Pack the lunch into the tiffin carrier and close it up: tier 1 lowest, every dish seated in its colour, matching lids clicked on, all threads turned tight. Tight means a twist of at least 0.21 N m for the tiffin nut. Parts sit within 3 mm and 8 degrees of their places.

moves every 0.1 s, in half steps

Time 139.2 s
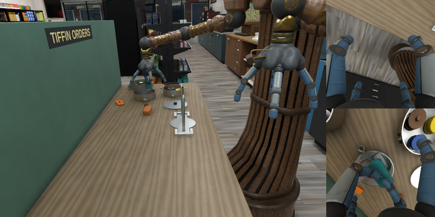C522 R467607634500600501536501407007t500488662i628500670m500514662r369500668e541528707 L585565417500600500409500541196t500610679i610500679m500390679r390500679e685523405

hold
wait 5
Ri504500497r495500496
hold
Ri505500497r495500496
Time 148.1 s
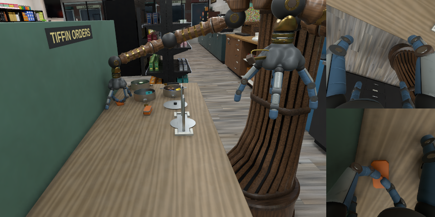C522 R416632612500600500589500455007t500487662i634500666m500513661r368500668e509535652 L586565417500600500409500541196t500610679i610500679m500390679r390500679e685523405

Ri492500505r508500505
R503496501i492500505r508500505
R503480501i494500504r508500504
R502460504i494500504r508500504
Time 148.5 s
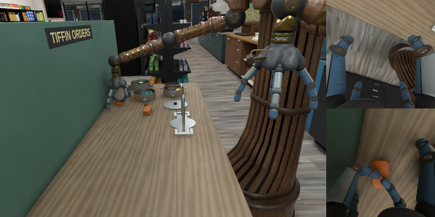C522 R416629612500600500589500455007t500487662i625500672m500513661r378500673e509534653 L585565417500600500409500541196t500610679i610500679m500390679r390500679e685523405

R505440502i493500504r507500504
R510428497500502500500i493500504
R519430485499506498500i493500504r504500502e498468517
R531442474499508498500e498470517
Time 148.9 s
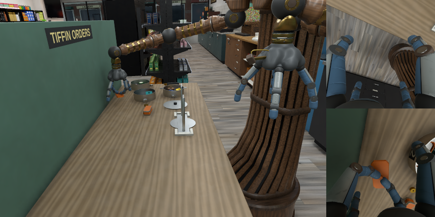C522 R419615609499600500588501452007t500487662i618500676m500513661r384500677e509528659 L586565417500600500409500541196t500610679i610500679m500390679r390500679e685523405

R547462461499512498500e504482520
R559476450500514500500
R573486438499518498500
R586490427499522498500
